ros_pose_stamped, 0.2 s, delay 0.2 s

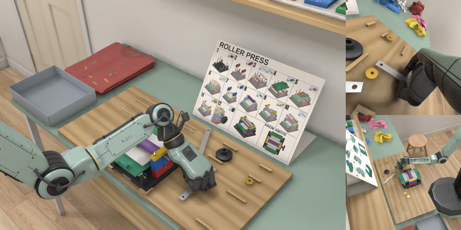R 649 -89 19, 1 -3 -100, 25 -97 3, 4, tips 22 39 128, 24 71 131, 8 52 80, -13 49 71. Base. Camera 174 -765 965, 40 67 -62, 84 -54 -4
pose: {position: {x: 0.6489, y: -0.0889, z: 0.0193}, orientation: {x: 0.992, y: 0.124, z: 0.001, w: 0.015}}
gripper: {position: 0.0038}
thumb: {thumb_x: 0.0219, thumb_y: 0.0387, thumb_z: 0.1284}
index: {index_x: 0.0241, index_y: 0.0708, index_z: 0.1306}
middle: {middle_x: 0.0082, middle_y: 0.0524, middle_z: 0.0797}
ring: {ring_x: -0.0133, ring_y: 0.0493, ring_z: 0.0713}
base: {forward: 0.0000, left: 0.0000, turn_left: 0.000}

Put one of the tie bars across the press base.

pose: {position: {x: 0.6470, y: -0.0829, z: 0.0818}, orientation: {x: 0.989, y: 0.150, z: 0.002, w: 0.016}}
gripper: {position: 0.0000}
thumb: {thumb_x: 0.0225, thumb_y: 0.0454, thumb_z: 0.1258}
index: {index_x: 0.0252, index_y: 0.0645, index_z: 0.1278}
middle: {middle_x: 0.0082, middle_y: 0.0534, middle_z: 0.0767}
ring: {ring_x: -0.0133, ring_y: 0.0503, ring_z: 0.0683}
